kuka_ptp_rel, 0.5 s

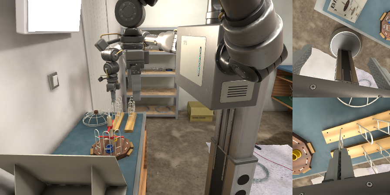R joints 102 62 -122 109 -68 -2 -28, 441 -451 1032, 1 0 -100, -29 -96 0, 3. L joints 136 25 -108 132 -63 32 -163, 380 159 1285, 0 0 -100, 0 -100 0, 110. Torso joints 896. Base. Camera 441 682 1451, -17 -92 -34, -98 19 -1

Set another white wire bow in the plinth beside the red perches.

R: PTP_REL {A1 2.58, A2 -11.74, A3 4.99, A4 -1.09, A5 -4.37, A6 5.50, A7 30.79}
R: GRIP(0.0)
L: PTP_REL {A1 0.01, A2 -0.12, A3 0.08, A4 0.07, A5 0.05, A6 -0.01, A7 0.22}
